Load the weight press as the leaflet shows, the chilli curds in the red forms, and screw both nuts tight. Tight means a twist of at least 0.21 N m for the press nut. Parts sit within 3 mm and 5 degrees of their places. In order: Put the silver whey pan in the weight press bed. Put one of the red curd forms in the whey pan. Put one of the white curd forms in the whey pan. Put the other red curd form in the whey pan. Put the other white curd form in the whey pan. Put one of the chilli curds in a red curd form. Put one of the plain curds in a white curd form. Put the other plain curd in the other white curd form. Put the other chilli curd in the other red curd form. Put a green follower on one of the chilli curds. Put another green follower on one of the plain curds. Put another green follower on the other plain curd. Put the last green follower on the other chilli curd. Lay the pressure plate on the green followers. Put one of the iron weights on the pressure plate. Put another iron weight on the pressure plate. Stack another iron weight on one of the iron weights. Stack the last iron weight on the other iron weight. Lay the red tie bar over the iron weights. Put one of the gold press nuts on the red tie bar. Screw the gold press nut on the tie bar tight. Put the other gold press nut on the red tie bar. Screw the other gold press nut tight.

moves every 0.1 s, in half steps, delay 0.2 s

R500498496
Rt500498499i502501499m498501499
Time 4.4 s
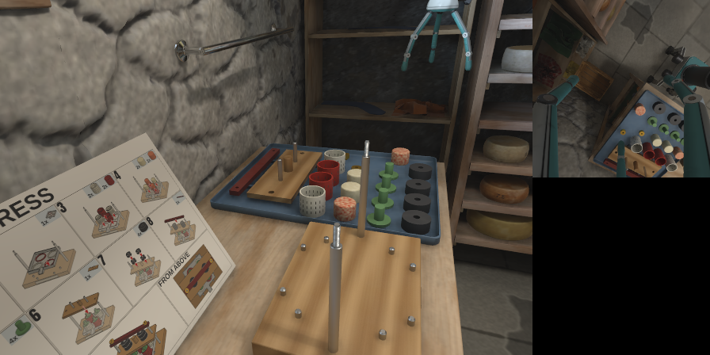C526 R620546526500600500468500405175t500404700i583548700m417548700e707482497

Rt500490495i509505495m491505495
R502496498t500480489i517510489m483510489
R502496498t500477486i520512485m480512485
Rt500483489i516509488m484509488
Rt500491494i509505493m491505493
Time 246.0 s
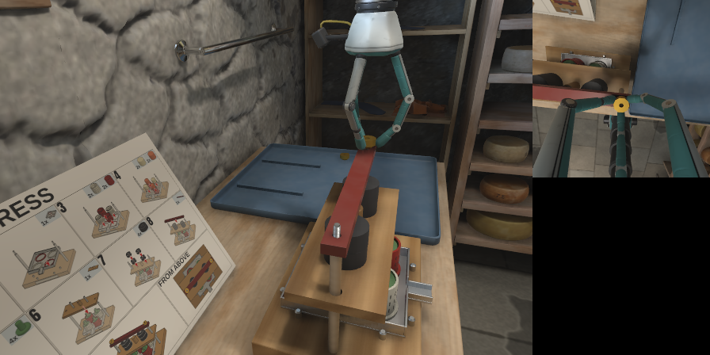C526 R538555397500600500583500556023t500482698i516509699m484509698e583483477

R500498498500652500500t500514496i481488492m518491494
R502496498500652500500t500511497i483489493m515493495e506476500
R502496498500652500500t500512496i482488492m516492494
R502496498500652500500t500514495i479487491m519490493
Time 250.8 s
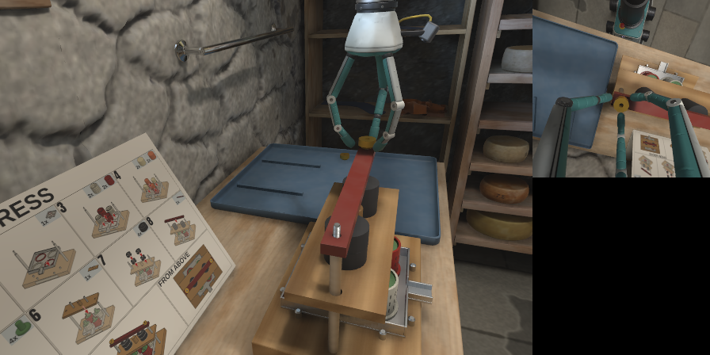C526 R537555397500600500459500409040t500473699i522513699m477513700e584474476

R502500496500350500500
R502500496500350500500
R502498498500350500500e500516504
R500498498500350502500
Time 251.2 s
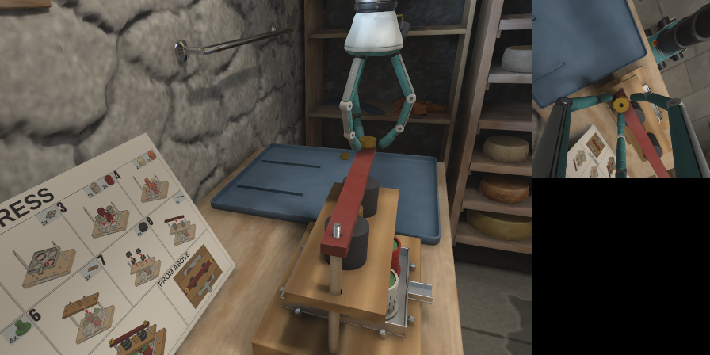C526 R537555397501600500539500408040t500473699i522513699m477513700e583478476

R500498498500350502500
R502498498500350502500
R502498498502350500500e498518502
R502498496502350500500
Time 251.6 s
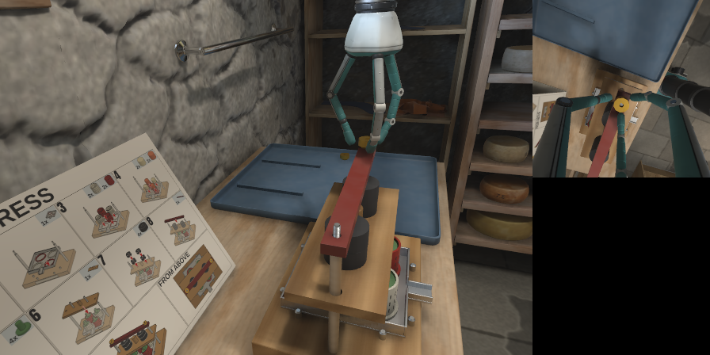C526 R537555397500600500594500466040t500473699i522513699m477513700e583481476

R502498496500350500500t500502500i498499500m503499500
R502498496500350500500t500508500i493496500m508496500e500518504
R500498498500358500500t500511500i490494500m511494500
R500498498500394500500t500510500m505497500
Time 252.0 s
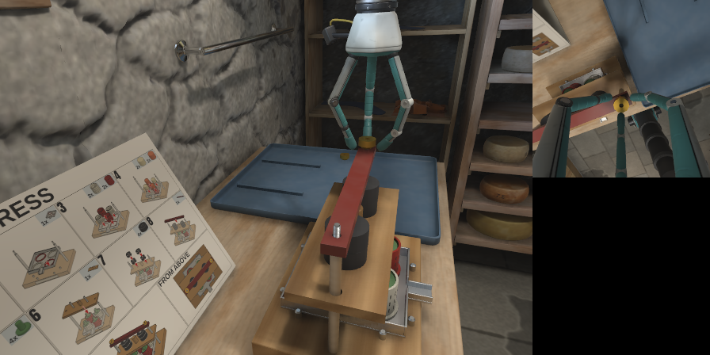C526 R538555397500600500589500545037t500475699i521513699m479512700e582483476

R500498498500442500500t500501500i500499500m503499499
R502500498500516500500t500506497i491493496m513494495e504498502
R502500498500580500500t500514494i481487491m524489490
R502498498500624500500t500520492i475484488m529486487
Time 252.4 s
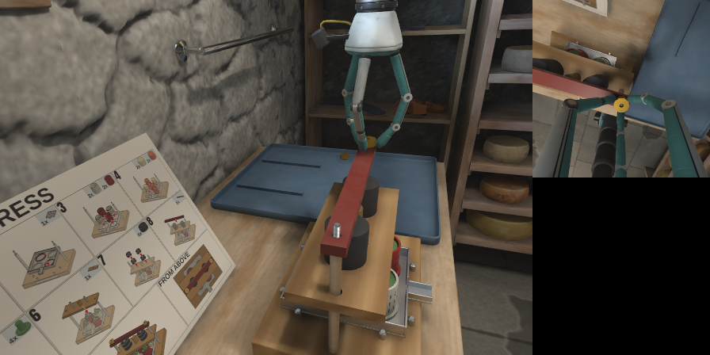C526 R537555397500600500553500585026t500481700i516510700m482509700e582485476

R500498498500644500500i474486489m527486489e504480500
R500498498502650500500m526486489
R500496498502650500500t500518494i473487489
R502496498502650500500
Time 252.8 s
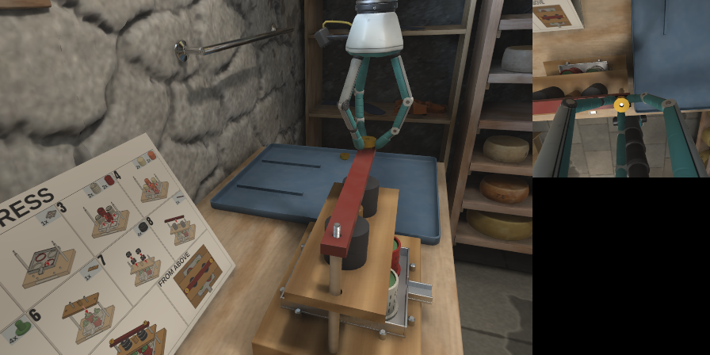C526 R537555397501600500593500537022t500483698i516509699m485509699e583482476

R502496498500652500500e506480502
R502498498500652502500
R502498498500652500500
R502498498500652500500t500515495i477488490m522489491
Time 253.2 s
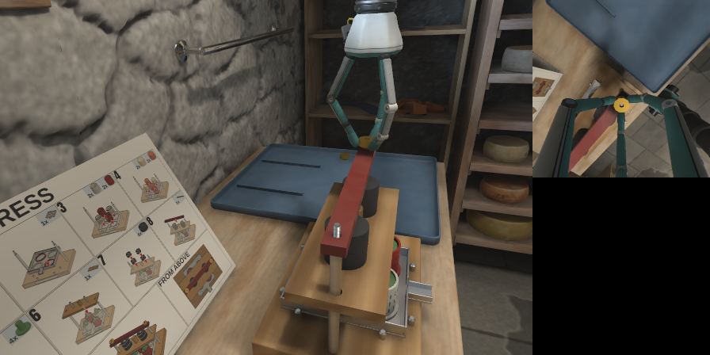C526 R537555397501600500590500457022t500483698i516509699m485508699e583479476

R502496498500652500500t500512497i481491493m519491494e504480498
R502496498500652500500t500514496i478489491m521490492
R502496496502652500500t500512496i480491492m519491493
R502498496500652500500t500512496e504476496
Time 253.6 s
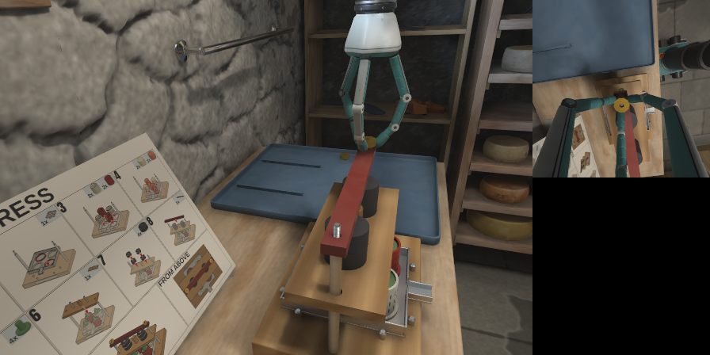C526 R537555397500600500529500404023t500483698i516509699m485509699e584476476

R502498496500652500500
R502498496500652500500
R502498496500650500500e504478496
R502498496500652500500
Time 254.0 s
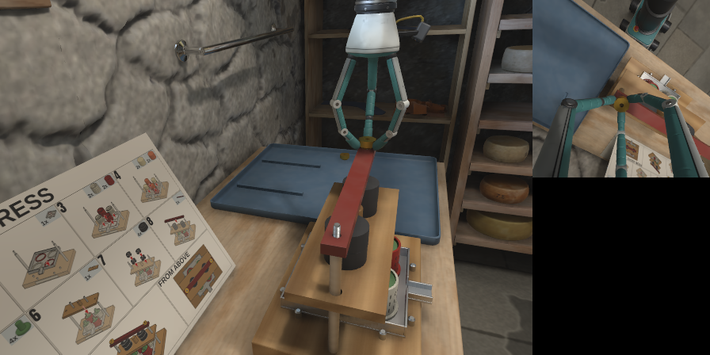C526 R537555397500600500449500414023t500483698i516509699m485509699e584472475

R502496496500652500500t500514496i478490492m521490492
R502498496500652500500t500512496i480491492m519491493e504476494
R500498496500652500500t500513496i479491492m520490492
R500498496500652500500t500515495i476489491m523489491
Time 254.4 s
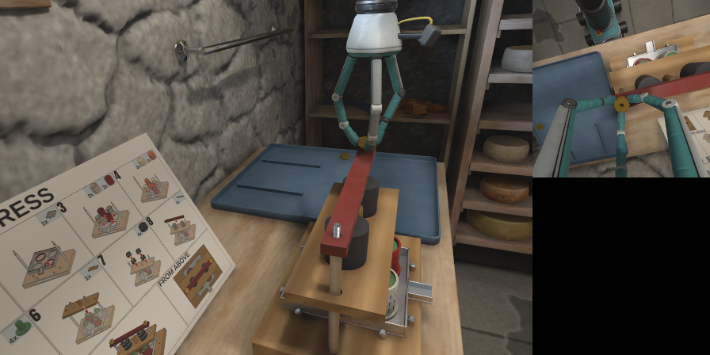C526 R538555397500600500402500480023t500483699i516509699m485509699e585469474

R500498496500652500500t500512496i480491492m519491493e506470492
R500496496500652500500t500513496i479490492m521491492
R500496496500652500500t500515495i476489490m523489491
R500498496502652500500t500513496i479490492m521491492
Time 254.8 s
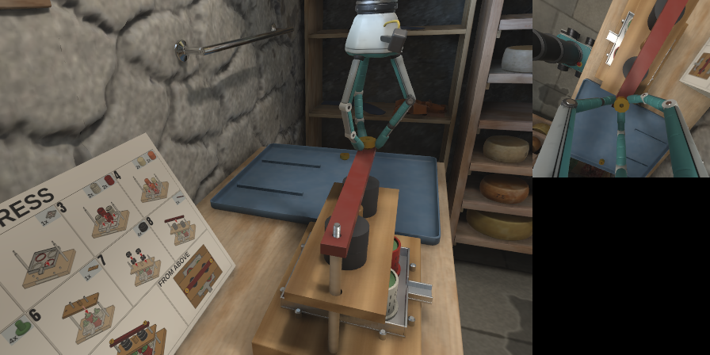C526 R538555397500600500419500559023t500483698i516509699m485509699e585464473

R500498496500644500500t500511497i480491493m519491493e507472490
R500498498500606500500t500514496i478490491m522490492
Rt500511496i480491492m519491493
hold
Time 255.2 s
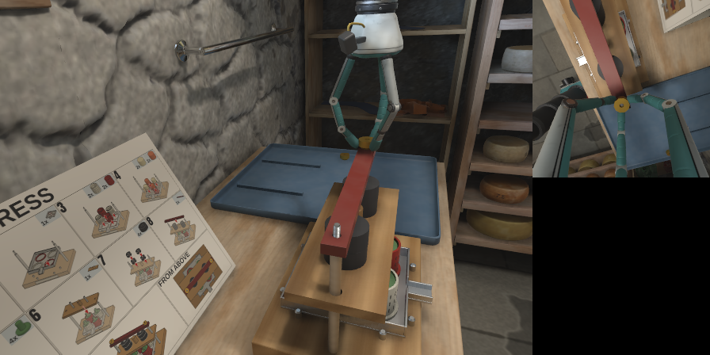C526 R538555397501600500487500599023t500483698i516509699m485509699e586459471

R500496498t500511497
hold
hold
R500498498502498500500t500506498i490496497m510496497
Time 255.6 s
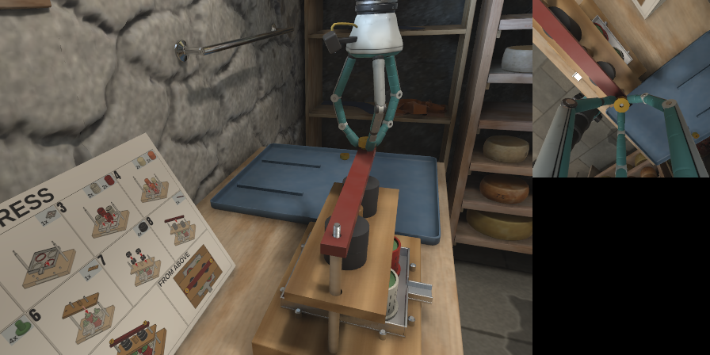C526 R538555397501600500504500600023t500483699i516509699m485509699e586458471

R500498498502488500500t500500499i500500501m501500500
R500498498500450500500t500499500i501500500m499500500
R500498498500406500500t500499500i501501500m499501500e499520512
R500498498500372500500t500498500i502501499m499501499
R502498498500358500500t500497500i502501500m499502500
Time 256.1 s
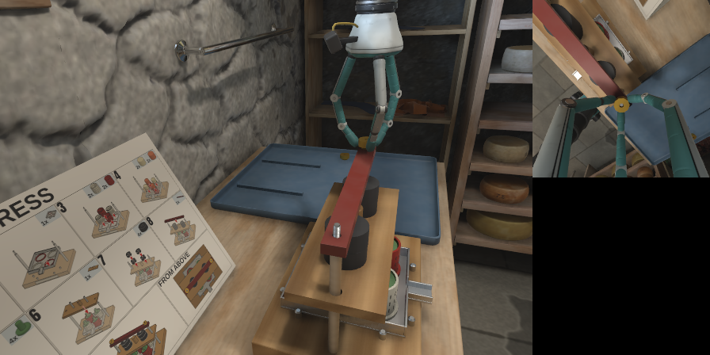C526 R538555397501600500491500600027t500481699i517510700m482509700e586460471

R502498496500352500500t500494500i504502500m495503500
R502498498500350500500t500494500i504502500e497532514
R502498498500350500500t500497501
R502498496500350500500
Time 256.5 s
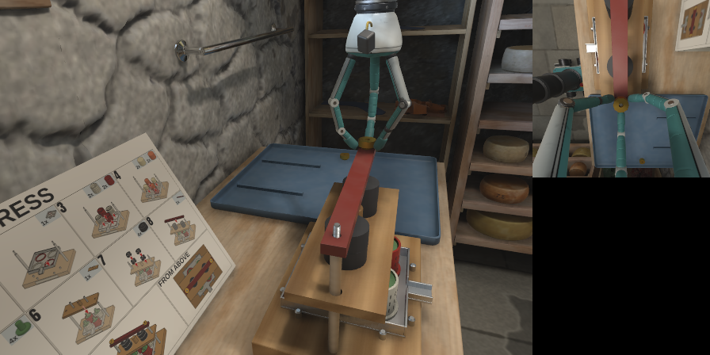C526 R537555397500600500424500565035t500475699i520512699m479512700e585465473

R502498496500350500500e497528510
R500500498500350500500
R500498498500350500500
R502498498500350500500e498522506
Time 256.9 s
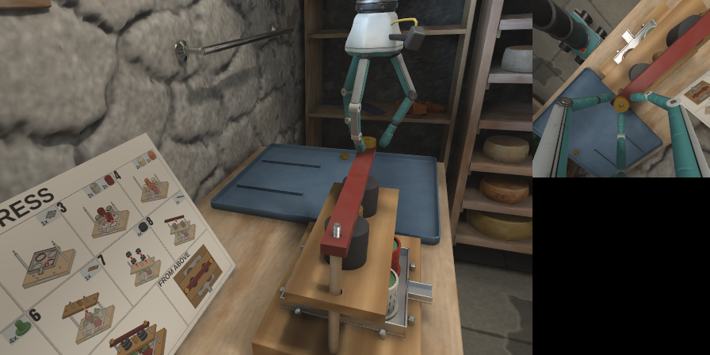C526 R537555397500600500401500489039t500474700i522513699m477513700e584469474

R502498496500350500500
R502498498500350500500
R502500496500350500500
R500498496500350500500e498526506
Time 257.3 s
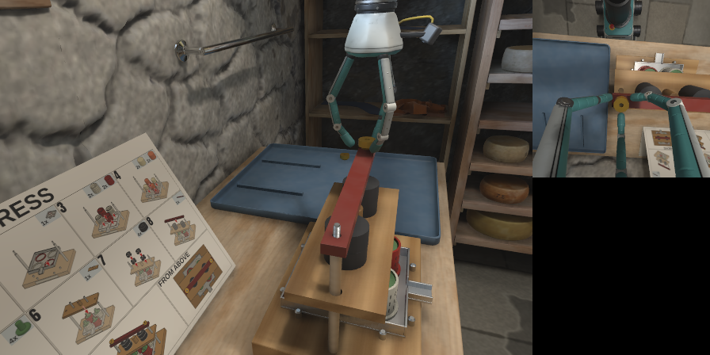C526 R537555397500600500441500420039t500474700i522513699m477513700e584473475

R500498498502350500500
R500498496500350500500e500520506
R502498496500350500500
R502498498500350500500e500516504
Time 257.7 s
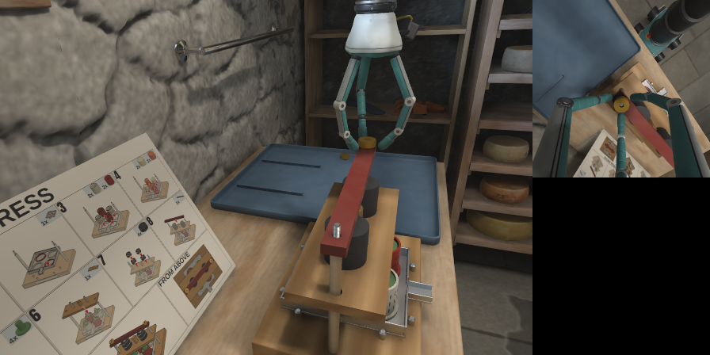C526 R537555397500600500519500402039t500474700i522513699m477513700e583477476

R502498498500350500500
R502498498500350502500
R500498496500350502500e500516504
R500498498500350500500
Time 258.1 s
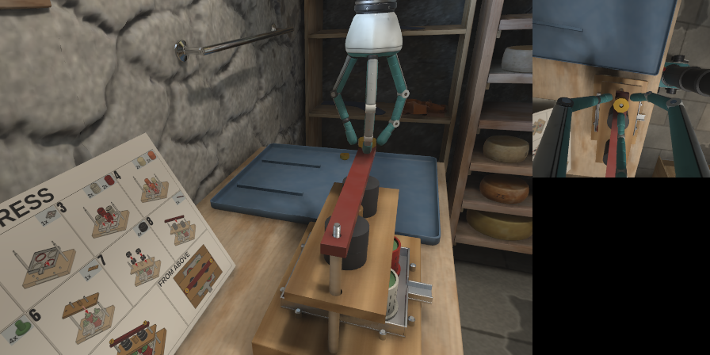C526 R537555397501600500585499447039t500474700i522513699m477513700e583480476

R502498496500350500500
R502500496500350500500t500503500i499499501m503499500
R502498498500350500500t500509500i494496501m508496500e498518502
R502498498500358500500t500512500i490494500m511494500
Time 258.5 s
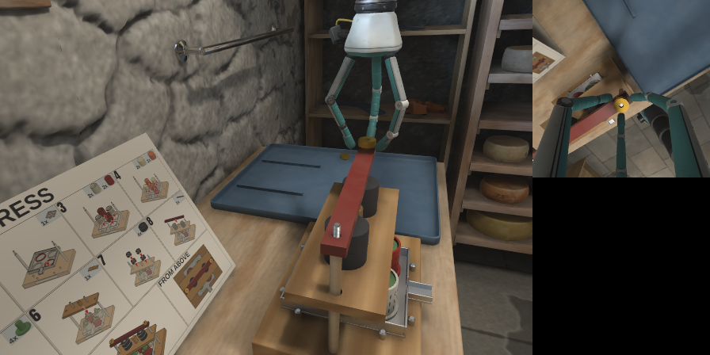C526 R537555397501600500597500526039t500474700i522513699m477513700e583483476

R500498498500392500500t500503499i496498499m504498499
R502498498500442500500t500510496i488493495m514493494
R500498498500514500500t500517493i479487490m524488489
R500498498500576502500e504488502
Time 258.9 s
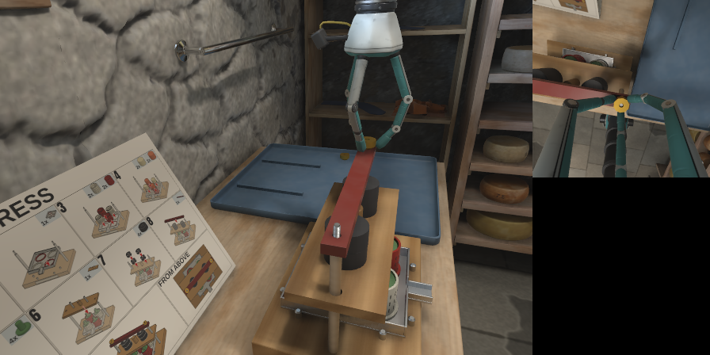C526 R537555397501600500556500583026t500481700i517510700m482509700e582485476

R500496498502618502500t500517494i479486491m524489490
R500496498502638500500t500519493i475485489m527487489
R500496498500644500500t500522492i472483487m530485487
R500496500500646500500t500523491i470483486m531484486e506486504
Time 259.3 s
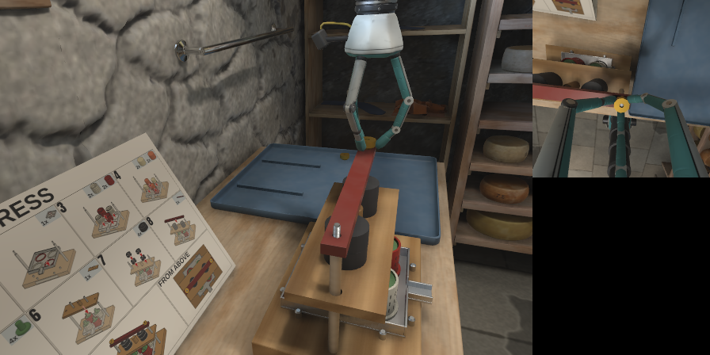C526 R538555397500600500581500558023t500483698i516509699m484508698e582483476

R502496500500648502500
R502496500502646500500e506478502
R502496498500646500500
R502496498500646500500
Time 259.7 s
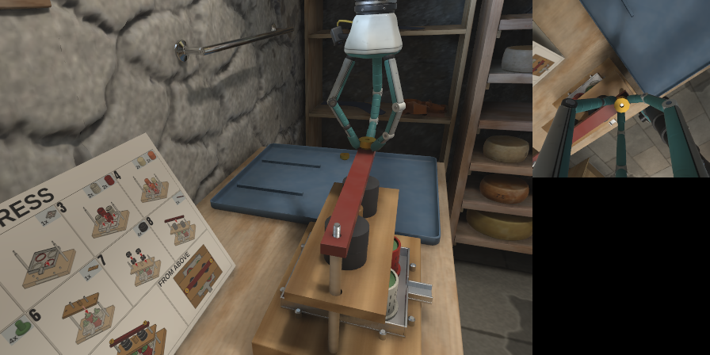C526 R537555397500600500598500482022t500483698i516509699m485509698e583481476

R502496498500646500500e504478498
R504496498500646500500t500515495i478487491m522490491
R504496498500644500500i477487491m523490491
R504496498500644500500t500514495i479488491m521490491
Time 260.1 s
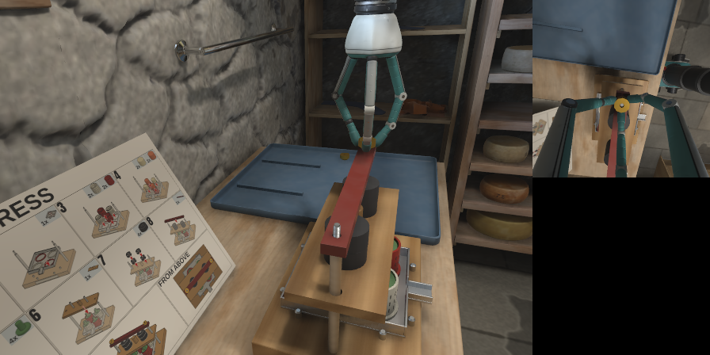C526 R537556397500600500556500417022t500484698i516509699m485509698e583477476

R502496496500644500500t500516495i477487490m523489491e502480496
R502496496502646500500t500518494i473485488m526487489
R502496496500646500500t500521492i470484486m529485487
R502496496500646500500t500514495i477489491m520490492e504476496
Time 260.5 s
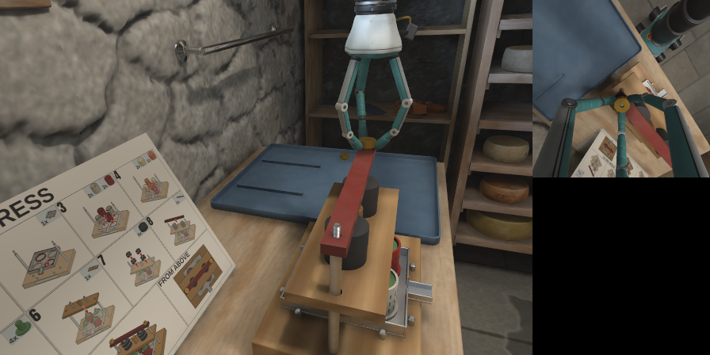C526 R537555397500600500480500402023t500483698i517509699m486509698e584474476

R502496496500644500500
R502496494500644500500
R502496494500644500500e504476494
R500496494500646500500t500517494i474488489m524488490
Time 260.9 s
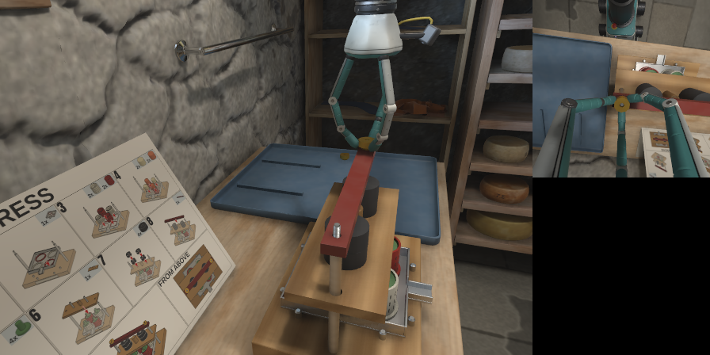C526 R537556397500600500416500445023t500483698i517509699m486509698e584471475

R500496494500646500500t500520493i471486487m527486488
R500496496500646500500t500522492i468484485m530484486e504474492
R500496496500644500500
R500496496500644500500m530485486
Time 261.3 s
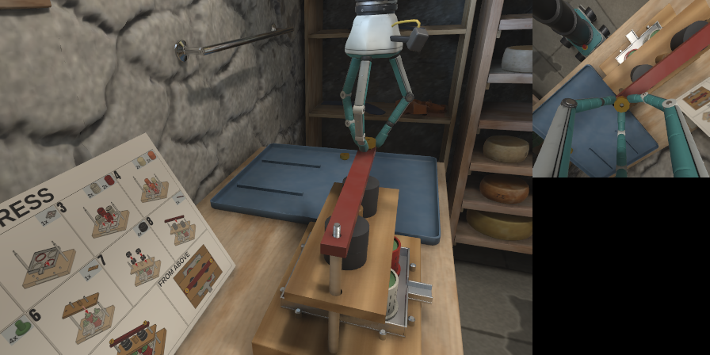C526 R538556397500600500402500522022t500483698i516509699m485509698e585467474

R498496496500644500500e506472492
R498496496500638500500
R498496496502602502500
R498496496502560502500i467487485m528483486
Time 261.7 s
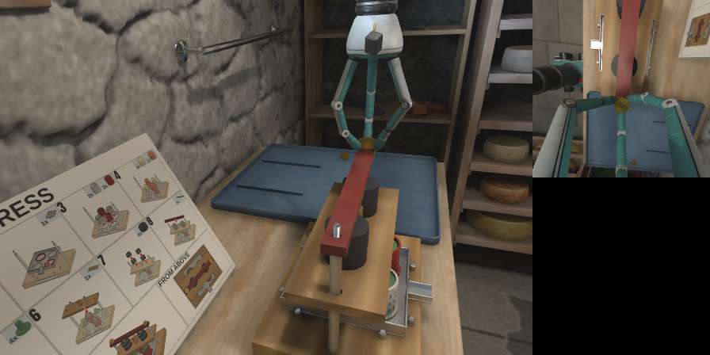C526 R538556397501600500446501584022t500483698i517508699m486510698e585462472

hold
R496496498500508500500i465489486m525480487
hold
Ri464490486m524479487
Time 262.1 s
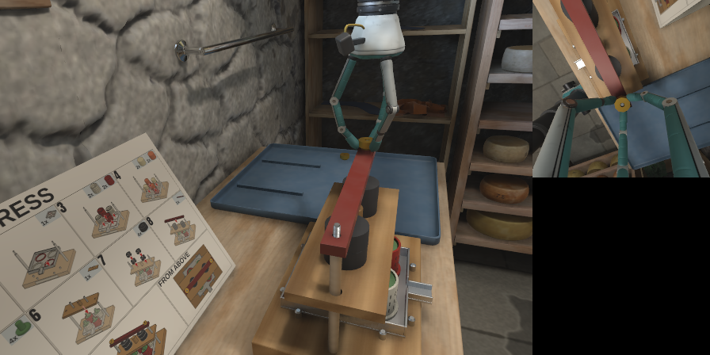C526 R538556397500600501478500598022t500484698i519507699m488512698e586461471

Rt500511496i481495494m513489494
R496494498500496500500t500501500i500499500m500501500
R496494498500476502500t500499500i501500500m500501500
R496494498500442502500t500499500i501501500m499501500
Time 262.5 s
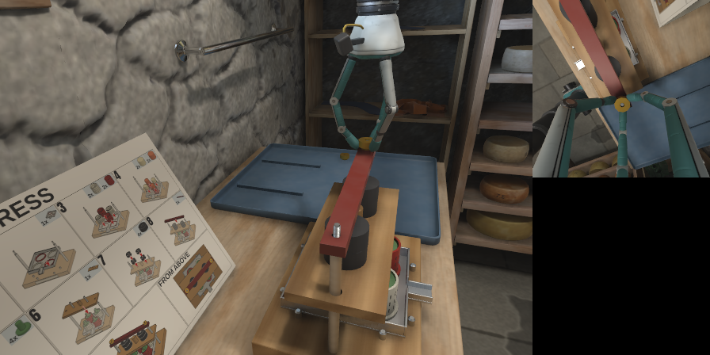C526 R538556397501600500479500598023t500483698i519507699m488511698e586461471

R498496498500412500500t500499500i502501500m500500499e499518510
R500496500500392500500t500498500i503501500m500501499
R500498498500384500500t500497501i495501501m497498501
R502498498500382500500i492500500m496498501
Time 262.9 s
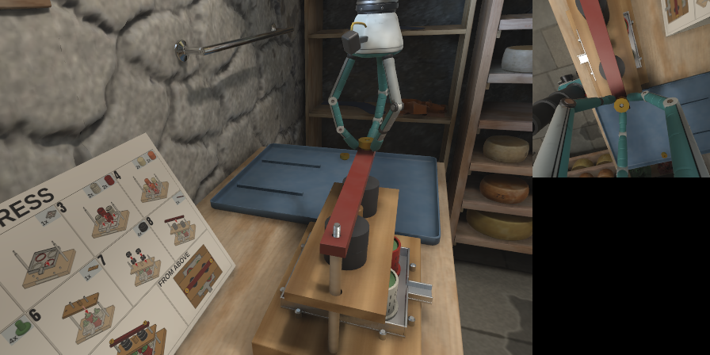C526 R537555397500600500450500587029t500480698i521508699m485513698e585463472

R502498498500400500500t500502500i494500499m502495500e500518508
R502498498500432500500t500515496i485492494m517489494
R502498498500478500500t500524492i474485488m529483488
R502498496500522500500t500517494i480487491m523488491
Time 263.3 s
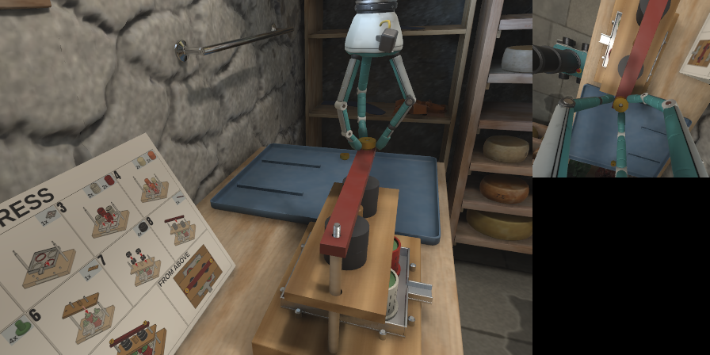C526 R537555397500600500410500543027t500479699i516510699m483510699e585466474

R502498496502554500500t500515495m522490491
R502498496502570500500t500515495i480486491m522489491
R502498494500564500500t500517494i476487489m522487490
R500498494500542500500t500520493i471487487m523483489
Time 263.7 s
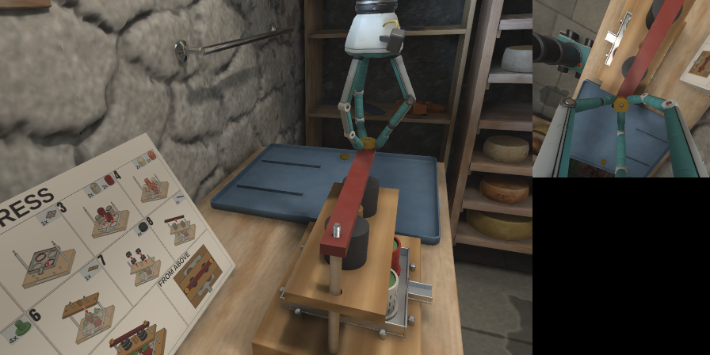C526 R538555397500600500414500551023t500482698i516508699m486510698e585465473

Rt500522492i467487486m526479487
Rt500514496i476494492m517482492
Rt500516494i473494490m519480490
Rt500519493i470492488m522478488
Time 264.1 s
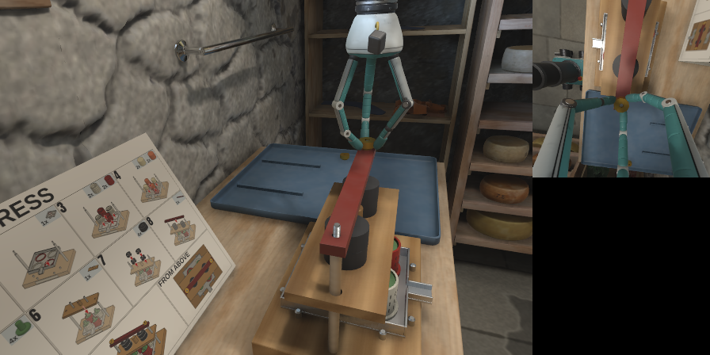C526 R538555397500600500428500569022t500483698i516506698m487512698e585465473

R502498498500504500500t500522492i467491486m525476486
R502498496500524500500i466492486m525475486
R500498496500548500500m525474486
R500498496500566500500i465493487e504486498
R502498498500570500500t501520493i465495487m524472486
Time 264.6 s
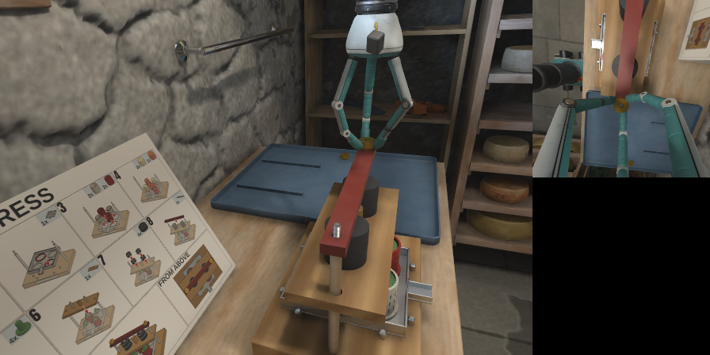C526 R538555397500600500432500573022t500483697i516506698m487513698e585464473

R502498498500554500500i465497487m522470486
Ri464499487m521468486
Ri463501487m520467486
Rt501521493i463502487m520466486
